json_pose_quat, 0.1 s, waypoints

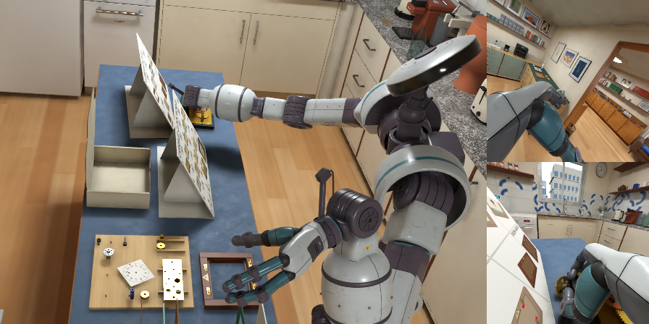R 749 -849 18, 37 -32 -87, -36 -91 18, 10, tips 24 37 133, 26 79 135, 9 54 93. L 470 636 609, 90 3 -44, -2 -99 -11, 119, tips 21 14 152, 30 -130 154, 6 -130 154. Base. Camera 520 1418 1396, -3 -81 -58, -99 -7 15
{"right": {"position": [0.749, -0.849, 0.018], "rotation": [0.131, 0.954, -0.160, 0.217], "gripper": 0.010, "thumb": [0.024, 0.037, 0.133], "index": [0.026, 0.079, 0.135], "middle": [0.009, 0.054, 0.093]}, "left": {"position": [0.470, 0.636, 0.609], "rotation": [0.043, -0.847, 0.038, -0.528], "gripper": 0.119, "thumb": [0.021, 0.014, 0.152], "index": [0.030, -0.130, 0.154], "middle": [0.006, -0.130, 0.154]}, "base": [0.000, 0.000, 0.000]}

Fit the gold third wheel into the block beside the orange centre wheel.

{"right": {"position": [0.748, -0.853, 0.019], "gripper": 0.006, "thumb": [0.024, 0.039, 0.133], "index": [0.027, 0.077, 0.135]}, "left": {"position": [0.469, 0.636, 0.610], "rotation": [0.044, -0.847, 0.037, -0.529]}}
